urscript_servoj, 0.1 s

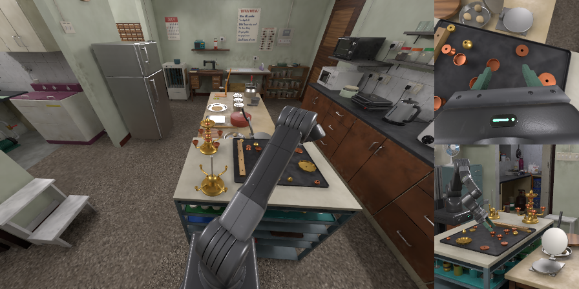R joints 37 63 40 42 59 104, 721 -397 96, 61 26 -75, 38 -92 0, 69. Torso joints 505. Base. Camera -81 4 679, 79 6 -61, 7 -100 0
servoj([0.6432, 1.1079, 0.7065, 0.7274, 1.0372, 1.8191])
rq_move(95)
set_torso([0.505])
set_base([0.000, 0.000, 0.0000])

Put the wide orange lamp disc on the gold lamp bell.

servoj([0.6494, 1.1635, 0.5983, 0.7099, 1.0552, 1.8783])
set_base([0.000, 0.000, 0.0004])
